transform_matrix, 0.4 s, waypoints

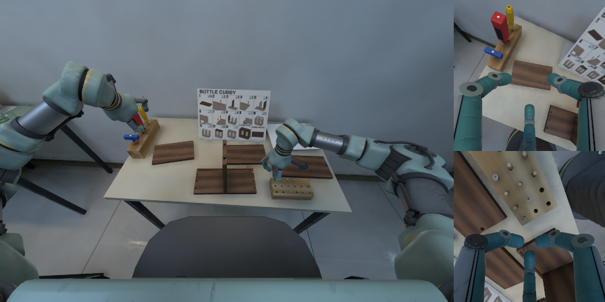R 473 -206 116, 0 0 -100, -46 89 0, 20, tips 0 -18 133, 16 9 132, -15 9 133. L 575 338 340, 60 10 -80, 65 -64 41, 64, tips 0 40 146, 35 -20 146, -35 -20 147. Base. Head 0 49. Camera 104 1 687, 66 0 -76, 0 -100 0
right matrix: -0.887 -0.462 0.002 0.473 -0.462 0.887 -0.001 -0.206 -0.002 -0.002 -1.000 0.116; gripper: 0.020; thumb: 0.000 -0.018 0.133; index: 0.016 0.009 0.132; middle: -0.015 0.009 0.133
left matrix: 0.474 0.648 0.597 0.575 0.758 -0.644 0.097 0.338 0.447 0.406 -0.797 0.340; gripper: 0.064; thumb: 0.000 0.040 0.146; index: 0.035 -0.020 0.146; middle: -0.035 -0.020 0.147
base: 0.000 0.000 0.000
head: 0.001 0.851

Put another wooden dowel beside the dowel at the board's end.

right matrix: -0.879 -0.477 0.001 0.413 -0.477 0.879 0.000 -0.284 -0.001 -0.001 -1.000 0.076; thumb: 0.000 -0.017 0.133
left matrix: 0.474 0.648 0.597 0.575 0.759 -0.644 0.097 0.337 0.447 0.407 -0.797 0.340
